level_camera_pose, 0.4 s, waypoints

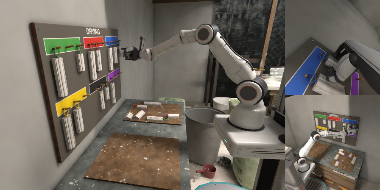R -194 112 1397, -100 1 9, 9 0 100, 25, tips 23 34 155, 24 98 155, 9 63 89, -15 61 79, -31 59 72. Base. Camera 1382, 0 32 95, 100 1 0
R452528599400501509509500600025t500500500i500500500m500500500r500500500l500500500 B500500500

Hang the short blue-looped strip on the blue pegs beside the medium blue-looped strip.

R452528599401500511511499599029t500497499i500503501l501499500
